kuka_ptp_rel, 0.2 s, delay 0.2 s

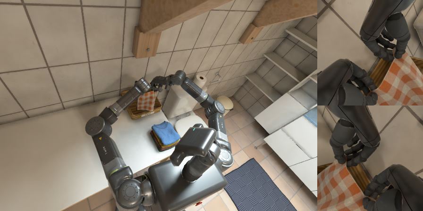R joints 90 36 -68 83 78 -67 7, 615 -124 220, 7 6 -100, 79 61 9, 0, tips 17 42 122, 21 57 125, 4 58 124, -12 53 122, -27 54 109. L joints 88 13 -65 81 52 -80 40, 603 -28 219, 8 -3 -100, -92 38 -8, 0, tips 16 -41 122, 21 -57 125, 4 -56 124, -12 -54 122, -28 -55 109. Torso joints 249. Base. Camera -36 303 994, 51 -40 -76, -36 -90 23

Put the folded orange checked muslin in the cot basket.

R: PTP_REL {A1 -1.08, A2 0.92, A3 -0.11, A4 1.73, A5 -0.69, A6 0.66, A7 0.78}
L: PTP_REL {A1 -1.08, A2 0.35, A3 -0.05, A4 1.24, A5 -0.28, A6 0.02, A7 1.00}
L: GRIP(0.0)
